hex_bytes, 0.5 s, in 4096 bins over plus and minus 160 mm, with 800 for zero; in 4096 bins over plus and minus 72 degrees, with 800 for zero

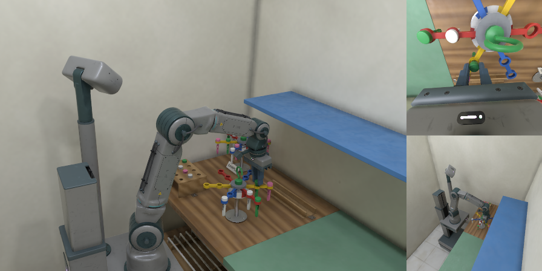R 235 762 1314, 10 99 6, -54 0 84, 21. Base. Camera 934, 1 40 92, 100 -3 0

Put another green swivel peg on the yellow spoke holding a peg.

8057FC85E800800800FFF800800800
